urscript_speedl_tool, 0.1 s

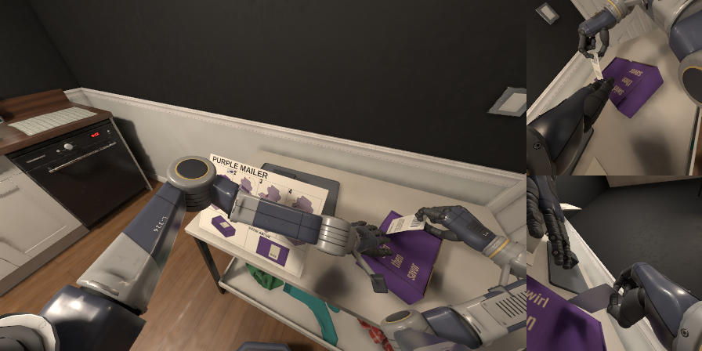R 466 443 319, -23 67 70, -48 -71 52, 0, tips 18 39 106, 20 51 107, 6 44 64, -10 42 58, -22 41 52. L 271 508 238, 13 99 5, -90 14 -42, 30, tips 55 -104 74, 27 -144 97, 4 -153 102, -17 -145 97, -40 -123 85. Base. Head 3 40. Camera 616, 0 65 76, 100 0 0

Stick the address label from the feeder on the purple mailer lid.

speedl(in_tool([0.000, 0.000, 0.000, 0.00, 0.00, 0.00]), a=5) # right
rq_move(254) # right
set_thumb([0.000, 0.000, 0.000]) # right
set_index([0.000, 0.000, 0.000]) # right
set_middle([0.000, 0.000, 0.000]) # right
set_ring([0.000, 0.000, 0.000]) # right
set_little([0.000, 0.000, 0.000]) # right
speedl(in_tool([0.000, 0.000, 0.000, 0.00, 0.00, 0.00]), a=5) # left
rq_move(176) # left
set_thumb([0.000, 0.000, 0.000]) # left
set_index([0.000, 0.000, 0.000]) # left
set_middle([0.000, 0.000, 0.000]) # left
set_ring([0.000, 0.000, 0.000]) # left
set_little([0.000, 0.000, 0.000]) # left
set_base([0.000, 0.000, 0.00])
set_head([0.00, 0.00])
